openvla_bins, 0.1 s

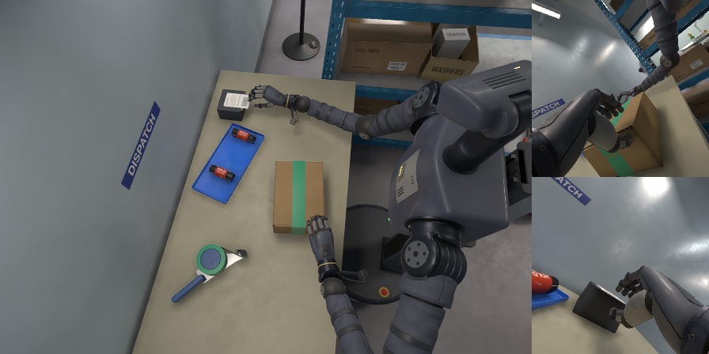R -54 -336 1357, -84 9 54, -52 -43 -74, 32, tips 15 23 124, 21 70 125, 4 70 125, -13 71 121, -27 72 110. L 194 174 1055, -4 -34 94, 14 93 34, 45, tips 15 -17 124, 21 -77 125, 4 -77 125, -12 -78 121, -28 -80 109. Base. Camera 1164, -7 -42 -91

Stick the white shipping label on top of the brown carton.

121 127 129 128 128 128 86 128 128 128 128 128 128 128 128 128 128 128 128 128 128 128 128 128 128 128 128 128 119 128 128 128 128 128 128 128 128 128 128 128 128 128 128 128 128 128 128
